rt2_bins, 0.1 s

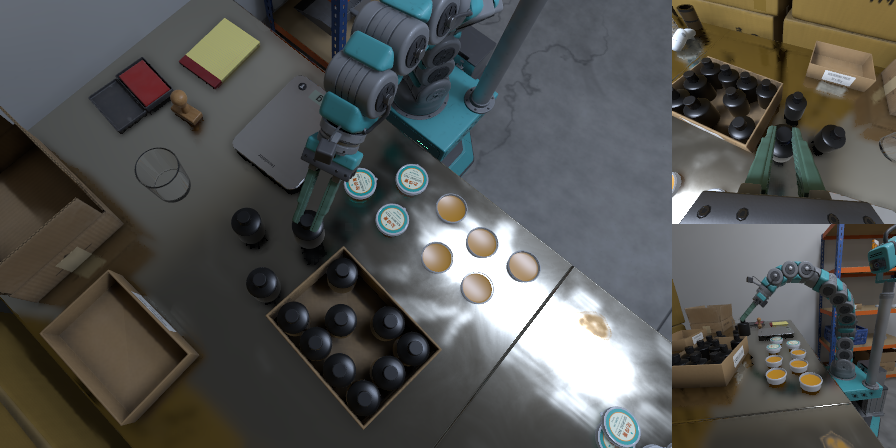R 648 152 938, 69 16 -70, 24 -97 1, 22. Camera 793 341 1653, -23 -20 -95, -67 74 1

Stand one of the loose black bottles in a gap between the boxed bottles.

0 130 139 138 129 128 132 255
